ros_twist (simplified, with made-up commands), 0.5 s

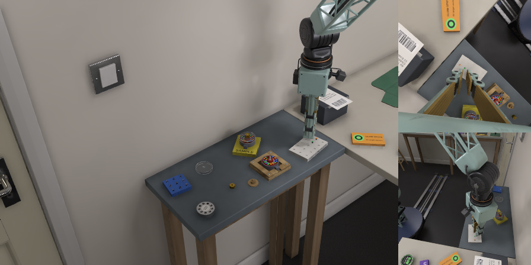R 890 -312 61, 0 1 -100, -58 81 1, 12. Camera 70 636 990, 67 -43 -60, -58 -81 -7

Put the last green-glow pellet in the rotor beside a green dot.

twist: {linear: {x: -0.001, y: -0.003, z: -0.027}, angular: {x: 0.00, y: 0.00, z: 0.00}}
gripper: {position: 0.012}
